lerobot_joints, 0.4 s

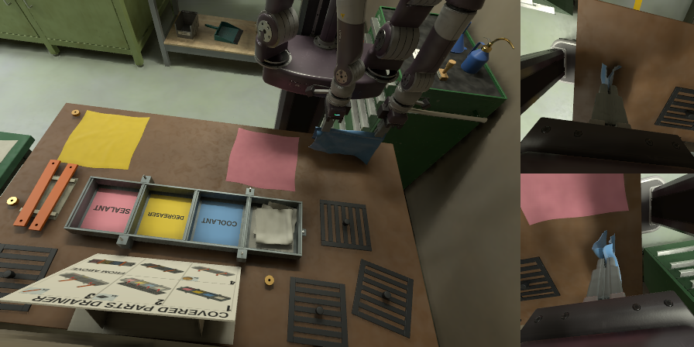R joints -48 1 46 110 0 22 -43, 251 22 145, 0 1 -100, -100 0 0, 2. L joints 7 0 36 138 0 7 -97, 246 212 145, 0 0 -100, 100 0 0, 2. Torso joints 802. Base. Camera 890 -208 812, -53 2 -85, -9 99 8
{"right_j1.pos": -47.7, "right_j2.pos": 1.5, "right_j3.pos": 46.3, "right_j4.pos": 109.5, "right_j5.pos": 0.4, "right_j6.pos": 22.1, "right_j7.pos": -42.7, "right_grip.pos": 2, "left_j1.pos": 6.9, "left_j2.pos": -0.1, "left_j3.pos": 35.7, "left_j4.pos": 137.6, "left_j5.pos": 0.2, "left_j6.pos": 6.7, "left_j7.pos": -97.0, "left_grip.pos": 3, "t1.pos": 802.5, "forward.pos": 0.0, "left.pos": 0.0, "turn_left.pos": 0.0}

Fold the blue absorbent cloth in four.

{"right_j1.pos": -47.8, "right_j2.pos": -0.2, "right_j3.pos": 44.8, "right_j4.pos": 110.3, "right_j5.pos": 0.2, "right_j6.pos": 24.7, "right_j7.pos": -42.4, "right_grip.pos": 2, "left_j1.pos": 7.0, "left_j2.pos": -2.6, "left_j3.pos": 33.3, "left_j4.pos": 139.0, "left_j5.pos": -0.1, "left_j6.pos": 10.2, "left_j7.pos": -96.8, "left_grip.pos": 2, "t1.pos": 802.4, "forward.pos": 0.0, "left.pos": 0.1, "turn_left.pos": 0.0}
